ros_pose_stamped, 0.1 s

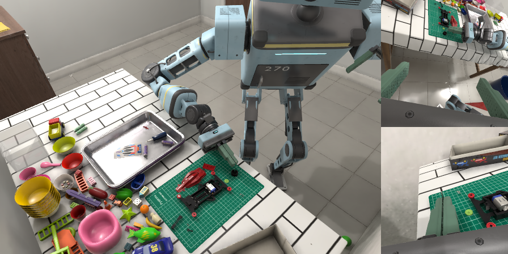R 520 -233 52, 79 56 -25, 58 -81 0, 0. L 400 124 262, 25 -75 -61, -83 -49 27, 110. Camera 1036 -285 691, -72 -10 -69, -8 99 -6
right_pose: {position: {x: 0.5197, y: -0.2327, z: 0.0523}, orientation: {x: -0.753, y: -0.241, z: -0.583, w: 0.186}}
right_gripper: {position: 0.0003}
left_pose: {position: {x: 0.4001, y: 0.1243, z: 0.2622}, orientation: {x: 0.808, y: -0.390, z: 0.307, w: 0.318}}
left_gripper: {position: 0.1100}

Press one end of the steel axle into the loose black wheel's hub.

right_pose: {position: {x: 0.5197, y: -0.2327, z: 0.0474}, orientation: {x: -0.757, y: -0.241, z: -0.579, w: 0.185}}
right_gripper: {position: 0.0000}
left_pose: {position: {x: 0.4005, y: 0.1241, z: 0.2624}, orientation: {x: 0.808, y: -0.390, z: 0.307, w: 0.318}}
